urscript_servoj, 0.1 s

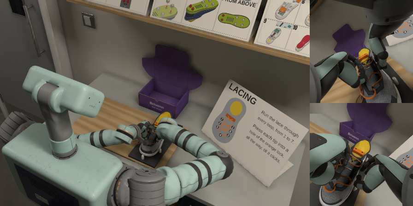R joints 63 40 -75 98 58 -64 108, 492 -31 93, -10 35 -93, 99 0 -11, 6, tips 15 27 91, 15 53 92, 5 36 62. L joints 30 15 -49 105 11 -92 103, 484 14 105, 36 -18 -92, -93 -19 -33, 0, tips 15 -33 90, 16 -45 92, 6 -37 52. Torso joints 358. Base. Camera -366 -492 1150, 66 37 -65, 49 -87 0
servoj([1.0919, 0.6923, -1.3142, 1.7080, 1.0126, -1.1241, 1.8843]) # right
rq_move(237) # right
set_thumb([0.015, 0.027, 0.091]) # right
set_index([0.015, 0.053, 0.092]) # right
set_middle([0.005, 0.036, 0.062]) # right
servoj([0.5243, 0.2702, -0.8495, 1.8268, 0.1908, -1.6054, 1.7895]) # left
rq_move(255) # left
set_thumb([0.015, -0.033, 0.090]) # left
set_index([0.016, -0.045, 0.092]) # left
set_middle([0.006, -0.037, 0.052]) # left
set_torso([0.358])
set_base([0.000, 0.000, 0.0000])

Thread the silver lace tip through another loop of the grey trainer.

set_middle([0.005, 0.037, 0.062]) # right
servoj([0.5373, 0.2809, -0.8590, 1.8128, 0.1989, -1.5698, 1.7752]) # left
set_thumb([0.015, -0.038, 0.087]) # left
set_index([0.017, -0.041, 0.089]) # left
set_base([0.000, 0.000, 0.0002])
